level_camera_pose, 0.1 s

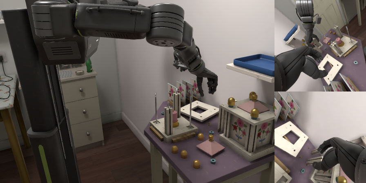R 262 390 910, 8 99 -14, 87 0 50, 36, tips 13 15 104, 20 64 105, 5 63 105, -8 34 56, -18 33 50. L 184 336 1098, 0 100 0, -36 0 93, 33, tips 13 -16 104, 20 -62 105, 5 -61 105, -9 -34 56, -18 -33 50. Base. Camera 555, -2 37 93, 100 6 0
R565598478508599486587500550036t500500500i500500500m500500500r500500500l500500500 L546584525500600500464500593033t500500500i500500500m500500500r500500500l500500500 B500500500

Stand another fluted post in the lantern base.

R578600471513597480585500553036t501499500 L546584525500600500464500593032t499500500l500500499
